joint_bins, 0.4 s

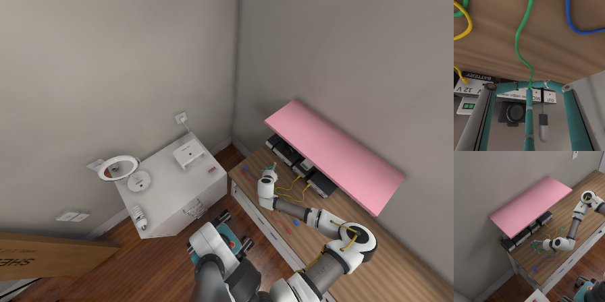R joints 101 14 -124 121 23 -72 50, 603 132 813, 71 23 -67, 0 94 33, 11, tips 0 -9 199, 9 9 199, -11 6 200. Torso joints 254. Base. Camera 129 44 1759, 30 36 -88, 76 -65 0

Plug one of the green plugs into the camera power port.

120 115 139 101 155 101 145 0 128 128 128 128 128 128 128 128 128 128 128 128 128
